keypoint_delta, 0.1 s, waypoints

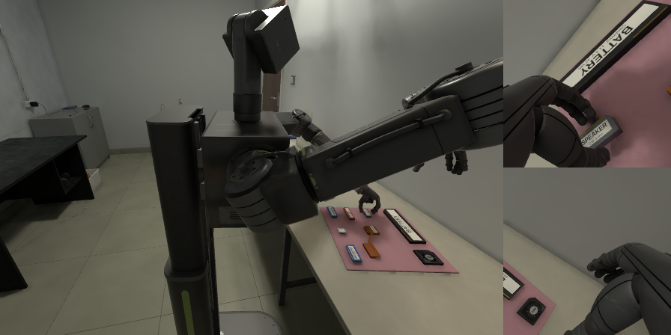R 504 254 572, 0 100 0, 100 0 3, 81, tips 13 -10 103, 18 89 104, 3 90 105, -11 90 102, -24 88 86. L 488 546 794, 0 100 0, -100 0 3, 34, tips 13 -16 104, 20 -63 106, 5 -63 105, -8 -34 56, -18 -33 50. Base. Camera 572, 0 41 91, 100 -1 0

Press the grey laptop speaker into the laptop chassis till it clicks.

R500500500500499500500499500 L501508501494500498502500498t500500500i500500500m500500500r500500501l501500500
